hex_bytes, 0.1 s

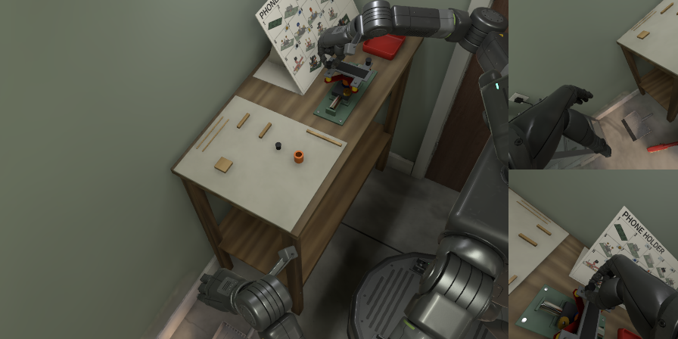R 118 957 974, -5 100 4, -83 -7 55, 2, tips 14 34 124, 16 57 125, 7 44 67, -10 40 59, -21 40 53. L -138 938 295, 0 100 0, 82 0 -57, 96, tips 15 12 123, 21 -106 124, 4 -106 125, -13 -107 122, -28 -104 102. Base. Camera 1926, -9 84 54, 99 10 0

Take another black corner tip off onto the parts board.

800800800800800800FFF800800800800800800800800800800800800800800800800800800800800800000800800800800800800800800800800800800800800800800800800
